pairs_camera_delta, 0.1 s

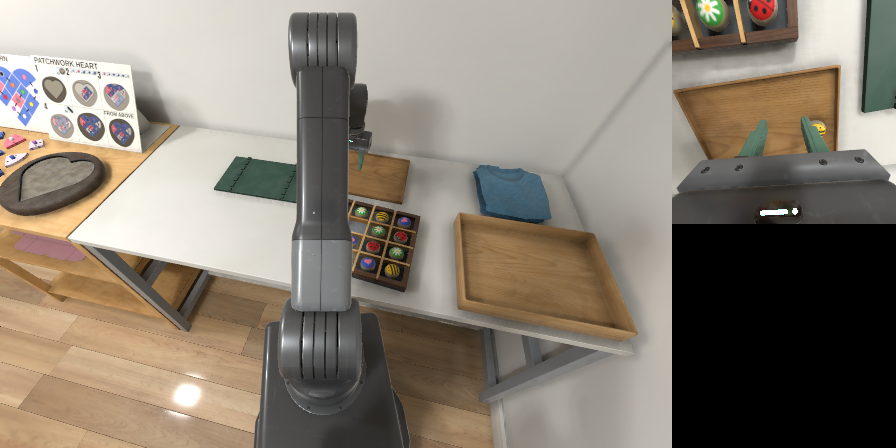R 52 -198 965, 1 64 77, -95 -24 21, 48. Base. Camera 1513, 0 -64 -77

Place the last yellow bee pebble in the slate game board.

position x=-29 y=-27 z=+30 rotation rx=+0.2 ry=-0.1 rz=+0.1 | base forward=+0 left=+0 turn_left=+0.0
